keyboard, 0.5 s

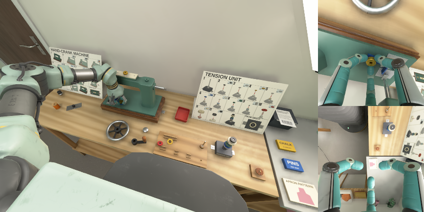R 411 294 97, 0 100 0, 73 0 69, 40, tips 0 -28 133, 24 14 133, -24 14 133. L -244 606 533, 3 99 13, -85 9 -51, 22, tips 0 18 148, 16 -9 148, -18 -11 147. Base. Head 16 51. Camera 691, 0 77 63, 100 0 0

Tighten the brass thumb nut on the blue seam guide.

L> e53 j8 x17 thumb 0 -11 -6 index -10 6 -7 middle 13 7 -7
